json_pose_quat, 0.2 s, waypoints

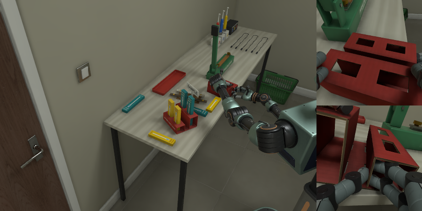R 765 -138 24, 91 37 -20, 42 -87 28, 0, tips 0 -7 145, 12 10 146, -12 4 147. L 803 -47 105, 59 -60 -54, -75 -66 -7, 115, tips 0 67 145, 12 -66 147, -12 -65 147. Base. Camera -489 971 1130, 73 -31 -61, -39 -92 0
{"right": {"position": [0.765, -0.138, 0.024], "rotation": [0.032, -0.731, -0.257, -0.631], "gripper": 0.000, "thumb": [0.000, -0.007, 0.145], "index": [0.012, 0.010, 0.146], "middle": [-0.012, 0.004, 0.147]}, "left": {"position": [0.803, -0.047, 0.105], "rotation": [0.168, 0.794, -0.375, 0.448], "gripper": 0.115, "thumb": [0.000, 0.067, 0.145], "index": [0.012, -0.066, 0.147], "middle": [-0.012, -0.065, 0.147]}, "base": [0.000, 0.000, 0.000]}

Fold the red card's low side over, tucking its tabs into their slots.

{"right": {"position": [0.766, -0.137, 0.027], "rotation": [0.031, -0.731, -0.259, -0.630], "gripper": 0.001, "thumb": [0.000, 0.016, 0.132], "index": [0.012, -0.014, 0.134], "middle": [-0.012, -0.011, 0.139]}, "left": {"position": [0.802, -0.047, 0.092], "rotation": [0.162, 0.796, -0.381, 0.441], "thumb": [0.000, 0.067, 0.146], "index": [0.012, -0.065, 0.147], "middle": [-0.012, -0.064, 0.147]}}
